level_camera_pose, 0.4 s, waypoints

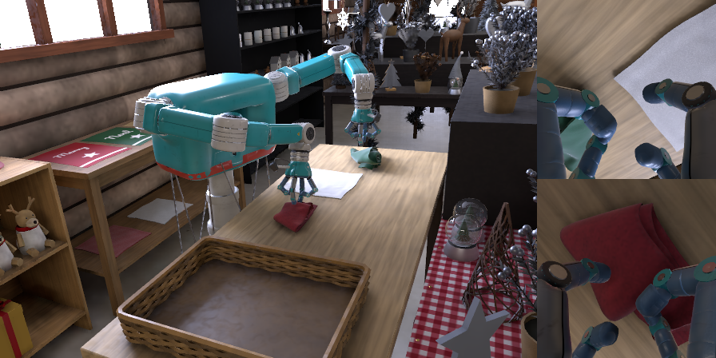R 52 584 1300, -12 94 -31, 35 34 87, 42, tips 0 -27 120, 19 0 91, 0 28 123, -19 0 91. L 319 493 1604, 0 100 0, -36 0 -93, 37, tips 0 27 120, 19 0 91, 0 -23 123, -19 0 91. Base. Camera 1445, -2 36 93, 100 7 0
R513646575488594469535534587042t500500500i500500500m500500500r500500500 L580623651500600500464500407037t500500500i500500500m500500500r500500500 B500500500

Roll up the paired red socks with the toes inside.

R514641577496599489538512592042 Lt500499500
